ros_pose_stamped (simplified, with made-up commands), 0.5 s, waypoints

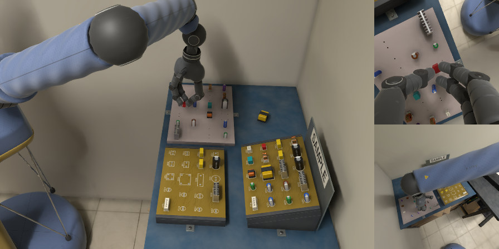R 589 -541 83, -7 7 -99, -19 98 9, 3, tips 0 -15 177, 15 13 178, -15 9 177. Base. Camera -195 -1270 928, 55 50 -67, 68 -73 0
pose: {position: {x: 0.5886, y: -0.5405, z: 0.0832}, orientation: {x: 0.097, y: -0.994, z: -0.041, w: 0.032}}
gripper: {position: 0.0030}
thumb: {thumb_x: 0.0000, thumb_y: -0.0147, thumb_z: 0.1767}
index: {index_x: 0.0152, index_y: 0.0126, index_z: 0.1781}
middle: {middle_x: -0.0152, middle_y: 0.0092, middle_z: 0.1772}
base: {forward: 0.0000, left: 0.0000, turn_left: 0.000}

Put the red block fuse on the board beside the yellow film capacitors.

pose: {position: {x: 0.4754, y: -0.6588, z: 0.0797}, orientation: {x: 0.086, y: -0.994, z: -0.047, w: 0.050}}
gripper: {position: 0.0000}
thumb: {thumb_x: 0.0000, thumb_y: -0.0128, thumb_z: 0.1761}
index: {index_x: 0.0152, index_y: 0.0094, index_z: 0.1768}
middle: {middle_x: -0.0152, middle_y: 0.0096, middle_z: 0.1776}
base: {forward: -0.0001, left: -0.0001, turn_left: 0.000}
